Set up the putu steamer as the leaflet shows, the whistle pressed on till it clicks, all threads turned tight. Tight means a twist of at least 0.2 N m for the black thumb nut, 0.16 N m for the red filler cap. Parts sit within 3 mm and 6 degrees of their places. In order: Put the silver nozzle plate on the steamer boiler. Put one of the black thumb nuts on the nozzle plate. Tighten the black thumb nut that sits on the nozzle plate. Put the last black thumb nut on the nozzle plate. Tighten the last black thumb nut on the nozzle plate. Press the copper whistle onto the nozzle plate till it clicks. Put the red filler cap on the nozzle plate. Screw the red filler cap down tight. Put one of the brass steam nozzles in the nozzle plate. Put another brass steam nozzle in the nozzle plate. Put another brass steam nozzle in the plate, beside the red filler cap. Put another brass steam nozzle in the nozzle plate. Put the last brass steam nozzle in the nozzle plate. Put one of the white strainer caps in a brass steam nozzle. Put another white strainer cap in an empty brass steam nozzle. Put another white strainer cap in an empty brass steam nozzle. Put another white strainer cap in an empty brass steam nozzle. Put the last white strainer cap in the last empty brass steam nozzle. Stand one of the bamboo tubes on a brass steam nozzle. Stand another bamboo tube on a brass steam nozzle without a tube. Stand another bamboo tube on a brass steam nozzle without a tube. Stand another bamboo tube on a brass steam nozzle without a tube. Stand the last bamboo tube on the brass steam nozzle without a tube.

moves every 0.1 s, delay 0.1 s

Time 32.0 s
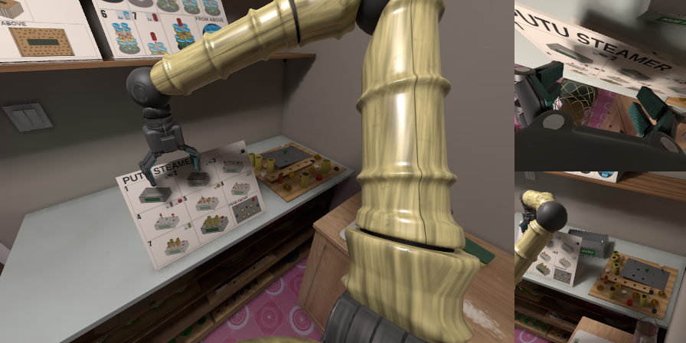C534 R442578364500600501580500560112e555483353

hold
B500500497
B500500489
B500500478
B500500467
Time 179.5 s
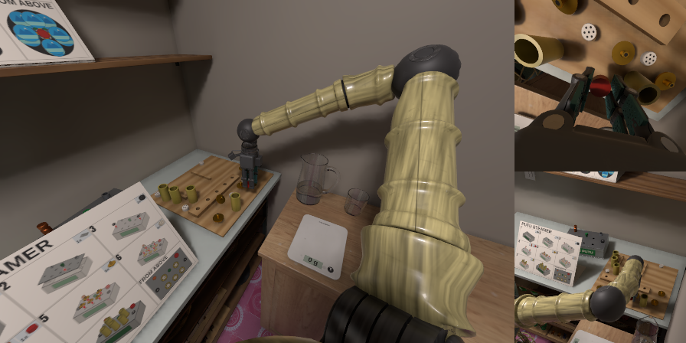C534 R494619413500600500531500595031e594514367

R493447497500492499500e502486489
R485451494500487500500e495486492
R472461490500484500500e483485498
R461472485499483500500e472485503
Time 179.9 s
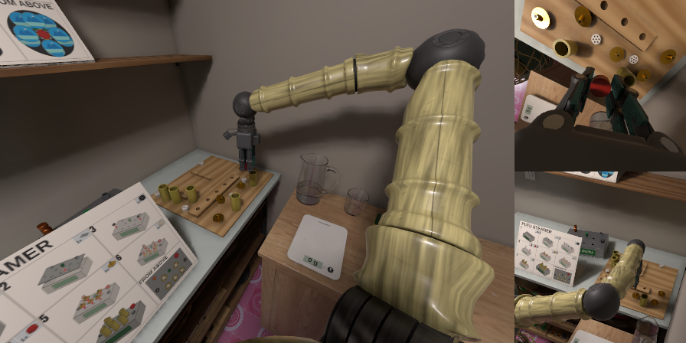C534 R491597412500600500520500598031e595508362

R453486482499482500500e464487507
R450496481500481500500e461491510
R450500480500480500500e460494511
R449500480500479501500e460496510
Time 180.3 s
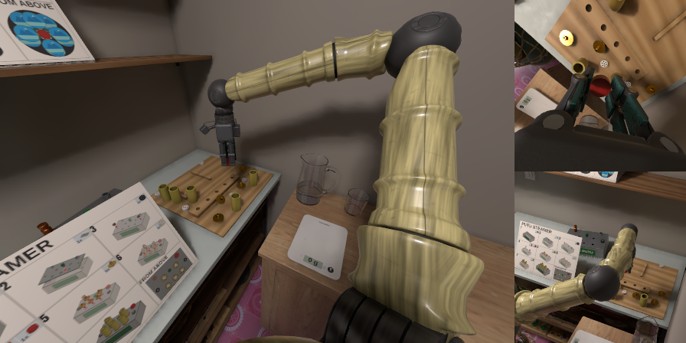C534 R472589405501600500493500600031e580502364

R449501480500478501500e460498509
R449501480500478501500e459499509
R449500480500478501500e459501508
R449500481499478501500
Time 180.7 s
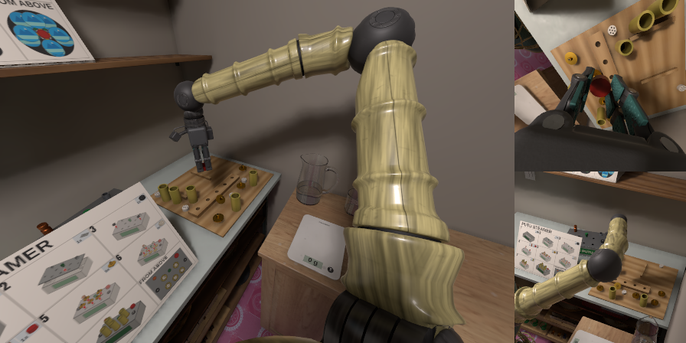C534 R447589395501600500457500590031e556500369

R450501480499477501500
R450501480500477502500
R450501481500477502500e458506504
R449501481500477501500e456509504
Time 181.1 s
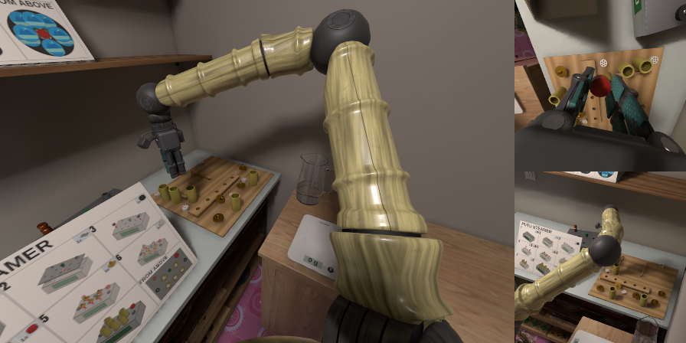C534 R428589387501600500432501573031e541501370

R448503483500478501500e454511503
R448505485500478501500e453513502
R448508490500479501500e453516502
R448512495500479501500e452519501
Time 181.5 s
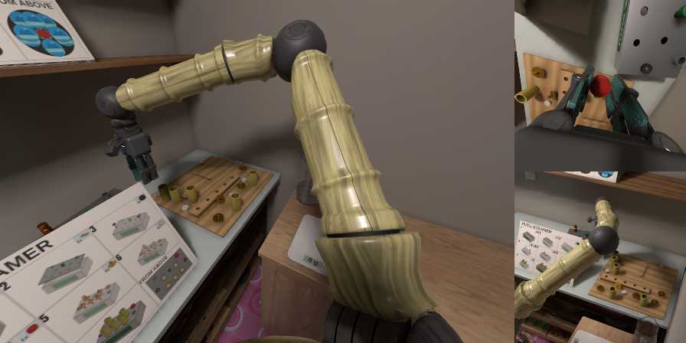C534 R402590379501600500409501542031e515507371

R449516500500480501500e453523500
R450518504501481501500e454526499
R451520508501481502500
R453522511501482501500
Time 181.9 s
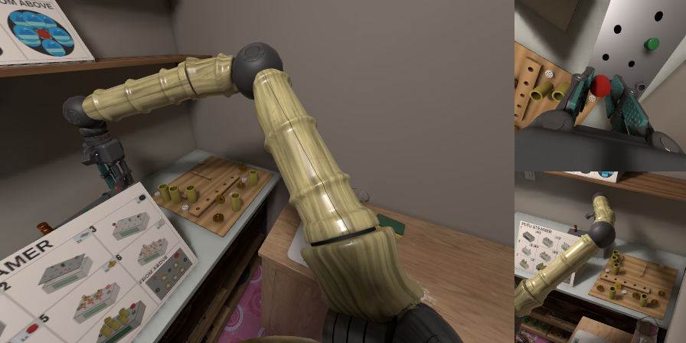C534 R383596379501600499401501517031e499515371

R458522512501485501500
R464519511501488501500
R473513509501491501500
R482509506501494501500
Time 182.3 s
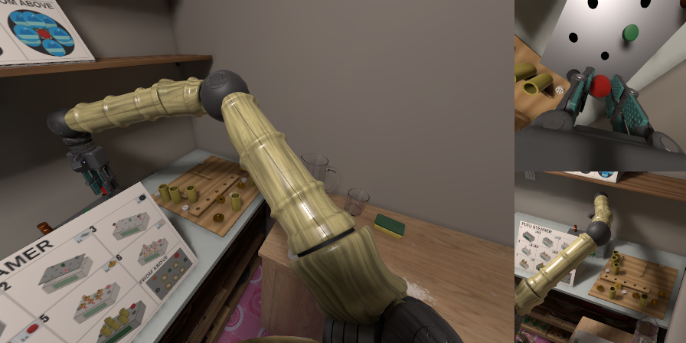C534 R364605384501600499400501493031e480528369

R491505504
hold
hold
hold
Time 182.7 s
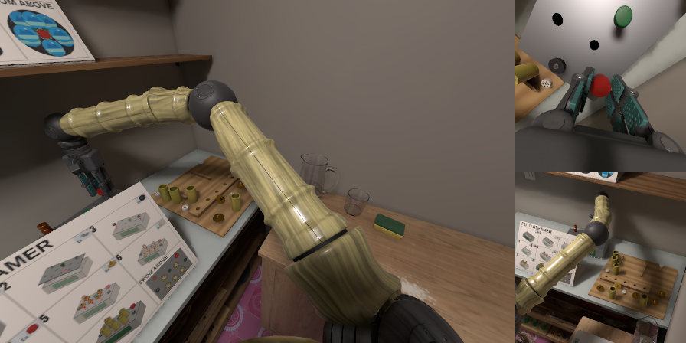C534 R359608385500600500401500488031e475531367

R500500500
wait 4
R500501500
R500503501e502505503
R500504501500500501500
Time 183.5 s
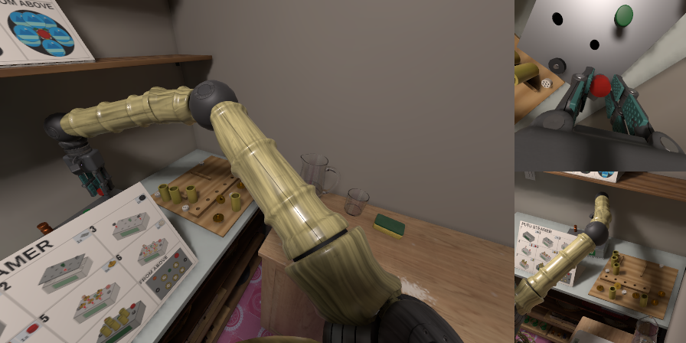C534 R359608386500600500401500488031e476532368

R500505500
R500505499
R499505499
R499504500
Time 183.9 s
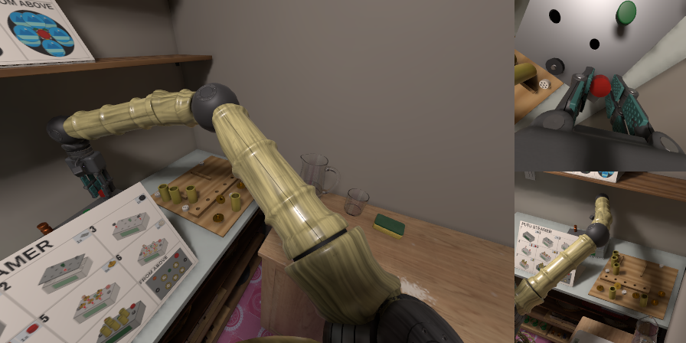C534 R359610386499600500401499488031e476533369

R500505500
hold
R500502500
hold
hold
R500500500
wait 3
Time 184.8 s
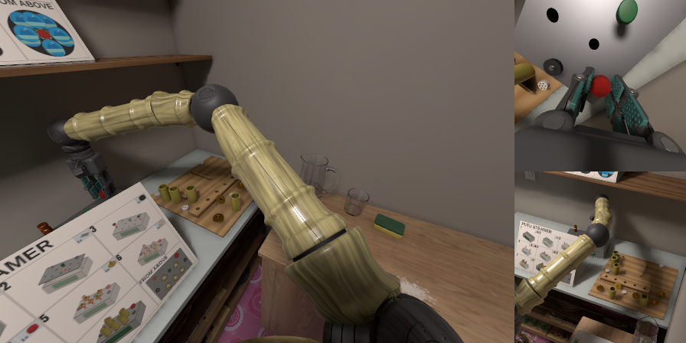C534 R359611386500600500401500488031e476534368

R500501500500522500504
R500502500500544500500
R500502500500552500500e496488492
R500502500499553499500
